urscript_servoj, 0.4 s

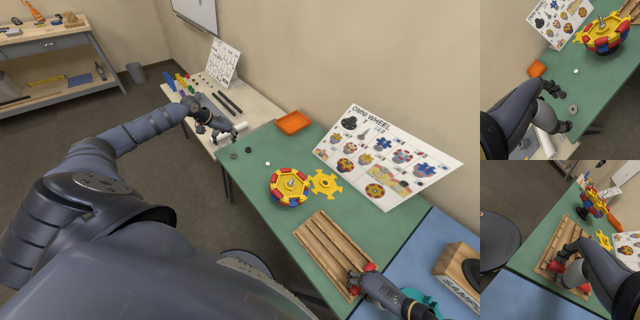R joints 18 86 -79 114 114 -10 -77, 265 -324 840, 1 0 -100, 45 89 0, 19, tips 15 29 124, 23 63 125, 7 64 125, -10 40 63, -21 39 57. L joints 27 61 -32 96 84 -58 -32, 518 329 978, 0 -1 -100, -68 73 -1, 61, tips 15 -9 125, 24 -85 126, 6 -85 126, -10 -40 66, -21 -39 59. Torso joints 819. Base. Camera 115 34 1520, 51 28 -81, 47 -88 0
servoj([0.3209, 1.4993, -1.3704, 1.9954, 1.9920, -0.1804, -1.3426]) # right
rq_move(204) # right
set_thumb([0.015, 0.029, 0.124]) # right
set_index([0.023, 0.063, 0.125]) # right
set_middle([0.007, 0.064, 0.125]) # right
set_ring([-0.010, 0.040, 0.063]) # right
set_little([-0.021, 0.039, 0.057]) # right
servoj([0.4656, 1.0671, -0.5567, 1.6785, 1.4582, -1.0139, -0.5605]) # left
rq_move(94) # left
set_thumb([0.015, -0.009, 0.125]) # left
set_index([0.024, -0.085, 0.126]) # left
set_middle([0.006, -0.085, 0.126]) # left
set_ring([-0.010, -0.040, 0.066]) # left
set_little([-0.021, -0.039, 0.059]) # left
set_torso([0.819])
set_base([0.000, 0.000, 0.0000])

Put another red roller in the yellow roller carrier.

servoj([0.4265, 1.4772, -1.2730, 2.0543, 1.9596, -0.3720, -1.2502]) # right
rq_move(244) # right
set_thumb([0.016, 0.042, 0.120]) # right
set_index([0.022, 0.057, 0.123]) # right
set_middle([0.006, 0.057, 0.122]) # right
set_ring([-0.010, 0.040, 0.059]) # right
set_little([-0.021, 0.039, 0.054]) # right
servoj([0.4674, 1.0655, -0.5576, 1.6774, 1.4570, -1.0150, -0.5601]) # left
rq_move(93) # left
set_little([-0.021, -0.040, 0.059]) # left
set_base([0.000, 0.000, 0.0002])
